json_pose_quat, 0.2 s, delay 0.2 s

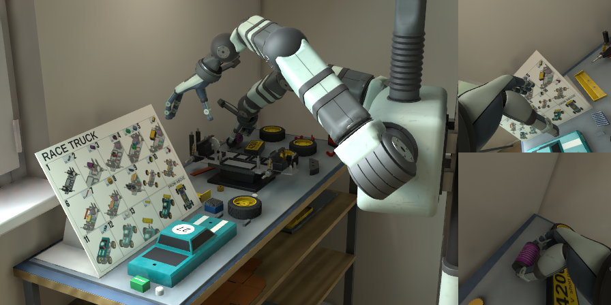R 609 -601 44, 50 -10 -86, -21 -98 0, 37, tips 12 6 105, 13 74 106, 5 37 57, -8 34 51. L 565 -83 277, 0 0 -100, -100 0 0, 81, tips 13 10 103, 18 -89 104, 3 -89 105, -11 -90 102. Base. Camera -19 1421 772, 29 -89 -35, -95 -30 -1
{"right": {"position": [0.609, -0.601, 0.044], "rotation": [0.025, 0.959, -0.102, 0.261], "gripper": 0.037, "thumb": [0.012, 0.006, 0.105], "index": [0.013, 0.074, 0.106], "middle": [0.005, 0.037, 0.057], "ring": [-0.008, 0.034, 0.051]}, "left": {"position": [0.565, -0.083, 0.277], "rotation": [0.000, -0.707, 0.708, 0.002], "gripper": 0.081, "thumb": [0.013, 0.010, 0.103], "index": [0.018, -0.089, 0.104], "middle": [0.003, -0.089, 0.105], "ring": [-0.011, -0.090, 0.102]}, "base": [0.000, 0.000, 0.000]}

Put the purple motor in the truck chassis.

{"right": {"position": [0.607, -0.600, 0.084], "rotation": [0.026, 0.959, -0.102, 0.262], "gripper": 0.022, "thumb": [0.014, 0.029, 0.102], "index": [0.015, 0.053, 0.104], "middle": [0.005, 0.037, 0.055], "ring": [-0.008, 0.035, 0.048]}, "left": {"position": [0.564, -0.082, 0.278], "rotation": [0.000, -0.707, 0.707, 0.001]}}
